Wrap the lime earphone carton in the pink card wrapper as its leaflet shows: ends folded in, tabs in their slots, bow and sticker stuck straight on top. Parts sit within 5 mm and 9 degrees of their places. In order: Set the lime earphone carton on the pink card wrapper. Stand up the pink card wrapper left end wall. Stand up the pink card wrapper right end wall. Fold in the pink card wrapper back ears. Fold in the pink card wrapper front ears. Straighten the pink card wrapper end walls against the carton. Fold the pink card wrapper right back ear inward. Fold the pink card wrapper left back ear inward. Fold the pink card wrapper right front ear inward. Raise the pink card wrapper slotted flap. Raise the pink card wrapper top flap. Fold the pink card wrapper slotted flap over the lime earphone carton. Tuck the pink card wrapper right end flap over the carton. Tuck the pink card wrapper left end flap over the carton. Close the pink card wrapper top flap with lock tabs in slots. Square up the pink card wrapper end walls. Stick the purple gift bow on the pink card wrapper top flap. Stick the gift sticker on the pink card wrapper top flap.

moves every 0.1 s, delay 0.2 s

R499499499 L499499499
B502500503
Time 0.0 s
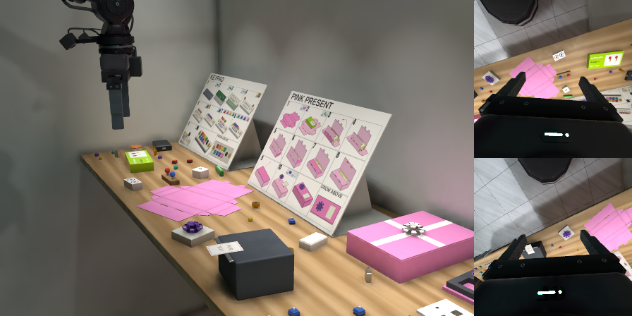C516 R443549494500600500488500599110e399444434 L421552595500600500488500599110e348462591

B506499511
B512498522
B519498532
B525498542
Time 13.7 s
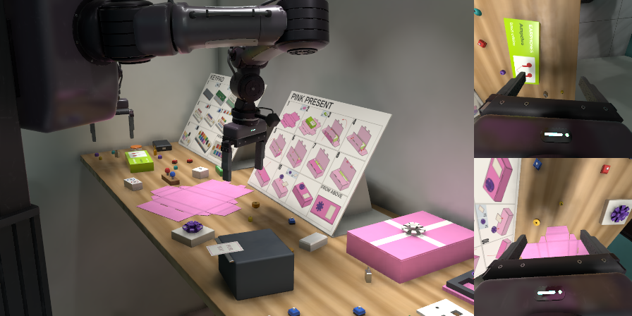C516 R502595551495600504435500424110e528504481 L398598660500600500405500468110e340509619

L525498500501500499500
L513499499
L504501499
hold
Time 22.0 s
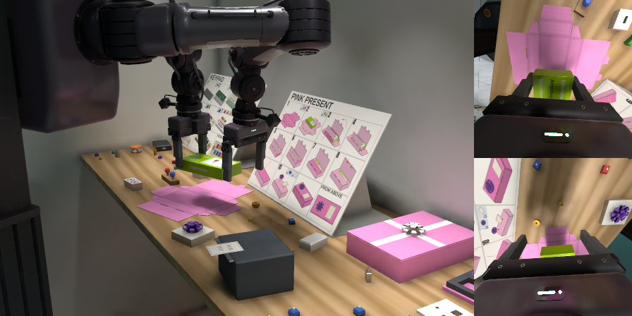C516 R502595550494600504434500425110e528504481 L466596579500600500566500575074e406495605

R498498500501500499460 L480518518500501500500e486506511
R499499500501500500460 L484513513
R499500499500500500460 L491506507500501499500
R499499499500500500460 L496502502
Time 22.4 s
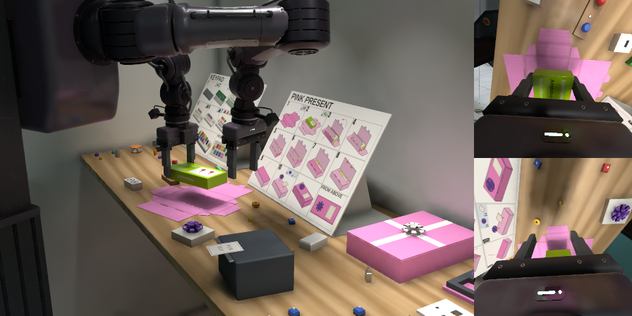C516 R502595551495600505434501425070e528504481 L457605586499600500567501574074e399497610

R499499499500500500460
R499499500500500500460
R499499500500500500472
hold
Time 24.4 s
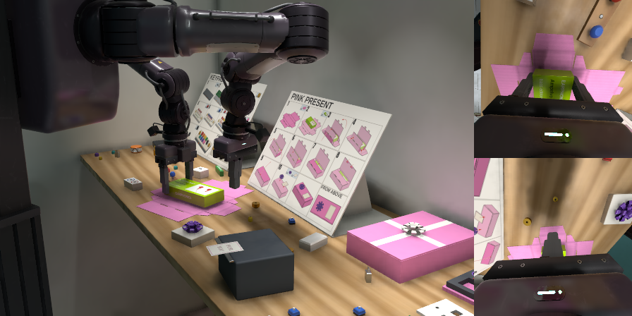C516 R496604550495600505434500425000e528509484 L456617587500600500568501573074e400505610

hold
hold
R499499500
hold
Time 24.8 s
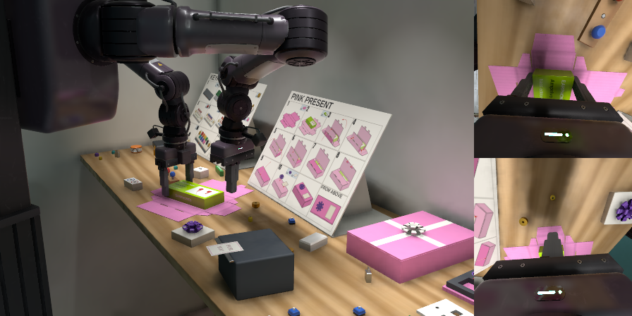C516 R495606550495600505434500425000e528509485 L456618587500600500568500573083e400506610

hold
R495501505499500499500 L498488500
R491503512498500498500 L497477501500500500460e496484502
R488504515498500497500 L493475506500499500460e491482505
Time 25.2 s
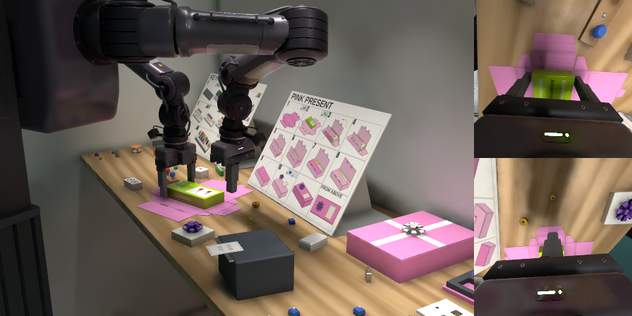C516 R495606550495600505434500425000e528509485 L456618587499600500568501573089e400506610

R488505515498500497500 L488480510500497500460e487486507
R489507514498500498500 L484490512
R490510511498500498500 L482501513500499500460
R494510507 L488509509500499500460
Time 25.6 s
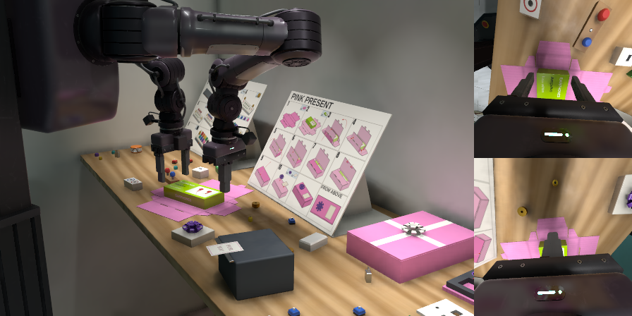C516 R490608557498600502434500425000e527511496 L453609590500600500566500575069e395499612

R497511503 L495514504500500500460
R498517500 L498519501500500500467
R499521499 L499522499
R499518500 L499519499
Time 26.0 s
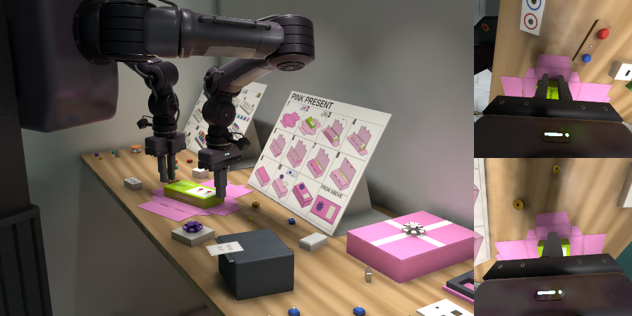C516 R487614559500600500434500425000e525513503 L448613594500600500566501575011e391501615

R499512500 L499512500
R499506500 L499505500
L499503499
hold
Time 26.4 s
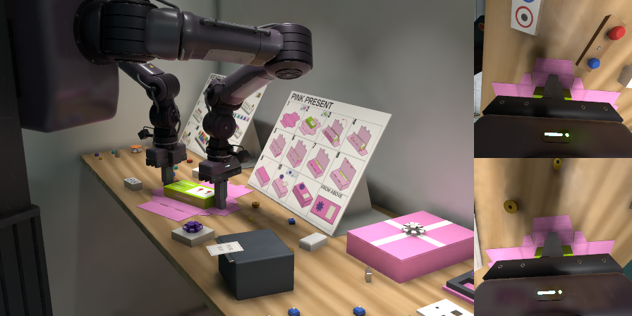C516 R488620559500600501434500425000e524517504 L449620594500600500566501575000e393506614

hold
R498503498 L498503497
R497503495 L497503495
R496503492500499500500 L494503489500499500500
R494503488499497500500 L490503484500497500500
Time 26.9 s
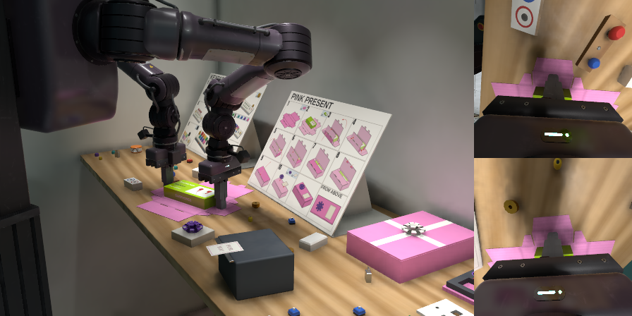C516 R488620559500600501434501425000e524517504 L449620594500600500566500575000e393506614

R494503487499496500500e501498499 L488503481499496501500e500504499
R495503488499496501500 L488503482499496501500e502501499
R496503491499497501500 L491503486499497500500e500503500
R497502493499498500500 L494502491500498500500
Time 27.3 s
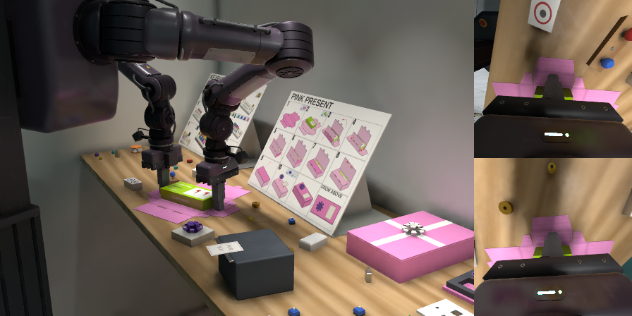C516 R486620556501600501438501422000e524517503 L446620588500600500562500578000e393506614

R498497495 L495497493
R501492498 L497491499
R515487507499501499500 L504487519501500501500
R529487514498501497500 L509488535502501503500
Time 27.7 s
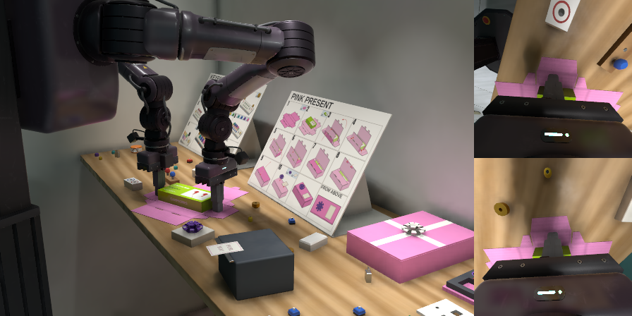C516 R486620554500600500440500420000e525516502 L444619585500600500560500580000e392507614

R530493518498501497500 L512493537502501503500
R525500517498501498500 L512500529501501502500
R514507510 L507507516
R503511502 L501512504501500500500e507506497
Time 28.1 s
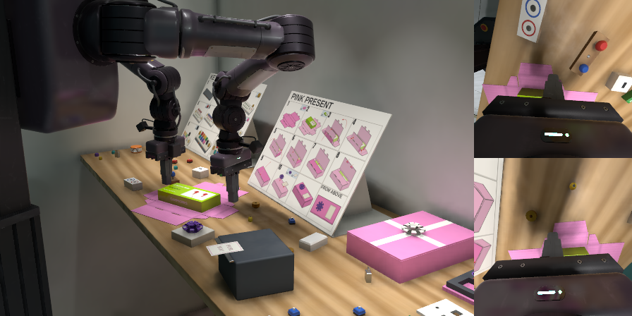C516 R498616562504600497438500421000e524513505 L449616600496600502561501579000e393503614

R498510499 L498511499
R498507499 L498506499
R499504499 L499503500
L499502500
